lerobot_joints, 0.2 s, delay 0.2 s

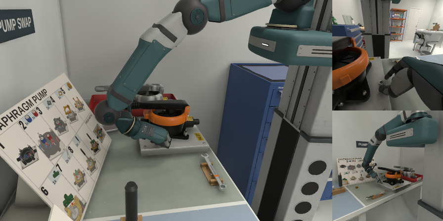R joints -18 97 48 88 -128, 441 83 48, -24 -57 -78, -93 36 2, 11, tips 15 28 124, 15 65 125, 6 44 74. Torso joints 863. Base. Camera 455 801 478, -3 -92 -39, -100 2 4
{"j1.pos": -17.5, "j2.pos": 97.0, "j3.pos": 47.8, "j4.pos": 87.5, "j5.pos": -128.1, "grip.pos": 12, "thumb_x.pos": 15.1, "thumb_y.pos": 28.4, "thumb_z.pos": 124.3, "index_x.pos": 15.4, "index_y.pos": 65.4, "index_z.pos": 125.4, "middle_x.pos": 6.5, "middle_y.pos": 43.6, "middle_z.pos": 74.1, "t1.pos": 862.5, "forward.pos": 0.0, "left.pos": 0.0, "turn_left.pos": 0.0}

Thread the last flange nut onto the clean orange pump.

{"j1.pos": -16.4, "j2.pos": 97.4, "j3.pos": 48.6, "j4.pos": 86.4, "j5.pos": -129.1, "grip.pos": 12, "thumb_x.pos": 15.1, "thumb_y.pos": 28.2, "thumb_z.pos": 124.3, "index_x.pos": 15.3, "index_y.pos": 65.7, "index_z.pos": 125.4, "middle_x.pos": 6.4, "middle_y.pos": 43.7, "middle_z.pos": 74.0, "t1.pos": 862.3, "forward.pos": 0.0, "left.pos": 0.0, "turn_left.pos": 0.0}
